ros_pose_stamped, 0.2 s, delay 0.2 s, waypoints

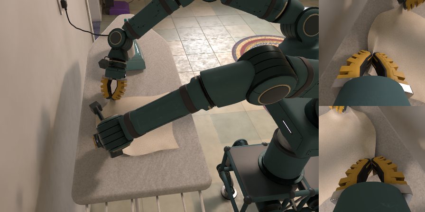R 738 -99 910, 24 59 -77, 93 -37 1, 2. L 753 90 910, 20 -61 -77, -95 -31 0, 2. Camera 671 619 1514, -10 -73 -68, -99 13 0
right_pose: {position: {x: 0.7378, y: -0.0990, z: 0.9101}, orientation: {x: -0.777, y: -0.530, z: -0.283, w: 0.189}}
right_gripper: {position: 0.0020}
left_pose: {position: {x: 0.7529, y: 0.0899, z: 0.9100}, orientation: {x: 0.762, y: -0.550, z: 0.275, w: 0.202}}
left_gripper: {position: 0.0017}

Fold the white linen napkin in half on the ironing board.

right_pose: {position: {x: 0.7376, y: -0.1015, z: 0.9251}, orientation: {x: -0.779, y: -0.526, z: -0.285, w: 0.187}}
right_gripper: {position: 0.0053}
left_pose: {position: {x: 0.7524, y: 0.0923, z: 0.9256}, orientation: {x: 0.761, y: -0.552, z: 0.275, w: 0.201}}
left_gripper: {position: 0.0042}
